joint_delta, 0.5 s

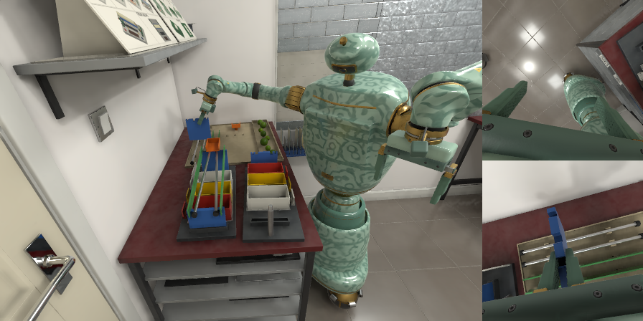R joints 131 99 -102 107 -142 104 11, 442 -600 183, 39 -30 -87, -60 -80 0, 12. L joints 13 139 8 123 160 -84 52, 384 331 249, 1 0 -100, 0 -100 0, 110. Torso joints 237. Base. Camera 936 457 592, -50 -71 -50, -80 60 -6

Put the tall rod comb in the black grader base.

R514412650475421742384489 L500499499500500500500500 B500500500
